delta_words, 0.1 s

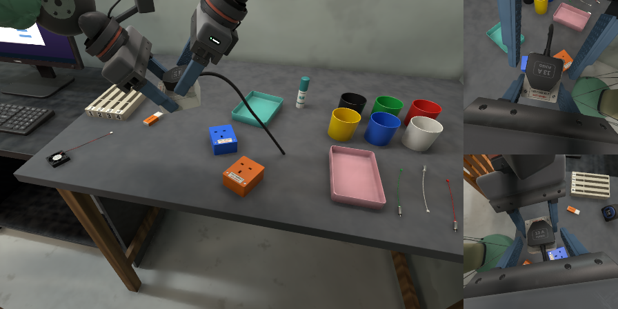R -89 204 444, -56 82 7, -9 -14 99, 76. L -116 245 444, 60 78 17, 9 15 -99, 60. Camera 432, 0 67 74, 100 0 0

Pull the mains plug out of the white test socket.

R right 0 close 40 L right 0 tipaway 0 close 10
